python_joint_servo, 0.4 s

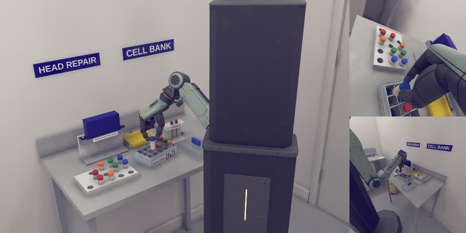R joints -55 3 120 30 -98 -43, 232 411 133, -1 1 -100, -32 95 1, 8, tips 20 37 148, 21 74 150, 9 54 76, -14 51 68. Torso joints 697. Base. Camera -1081 -27 821, 89 23 -40, 23 -97 -4
arm.servo_j([-0.955, 0.055, 2.091, 0.525, -1.706, -0.754])
arm.gripper.move(0.008)
arm.move_thumb(0.020, 0.037, 0.148)
arm.move_index(0.021, 0.074, 0.150)
arm.move_middle(0.009, 0.054, 0.076)
arm.move_ring(-0.014, 0.051, 0.068)
torso.move(0.697)
base.move(0.000, 0.000, 0.000)

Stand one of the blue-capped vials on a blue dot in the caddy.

arm.servo_j([-0.838, 0.076, 2.064, 0.565, -1.757, -0.845])
arm.gripper.move(0.000)
arm.move_thumb(0.020, 0.045, 0.146)
arm.move_index(0.022, 0.066, 0.148)
